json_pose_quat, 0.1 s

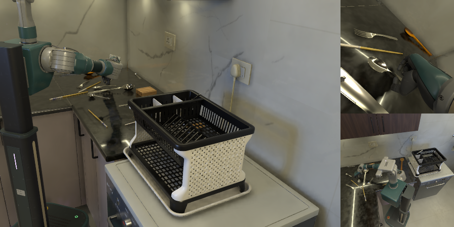R 725 -46 20, 1 1 -100, 66 75 1, 11, tips 18 28 106, 18 65 107, 6 43 74, -10 40 67, -22 39 60. Base. Camera -1191 -1003 761, 88 23 -41, 27 -96 4
{"arm": {"position": [0.725, -0.046, 0.020], "rotation": [0.001, 0.351, 0.936, 0.006], "gripper": 0.011, "thumb": [0.018, 0.028, 0.106], "index": [0.018, 0.065, 0.107], "middle": [0.006, 0.043, 0.074], "ring": [-0.010, 0.040, 0.067], "little": [-0.022, 0.039, 0.060]}, "base": [0.000, 0.000, 0.000]}

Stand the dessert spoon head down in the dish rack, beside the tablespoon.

{"arm": {"position": [0.726, -0.046, 0.019], "little": [-0.021, 0.039, 0.060]}}
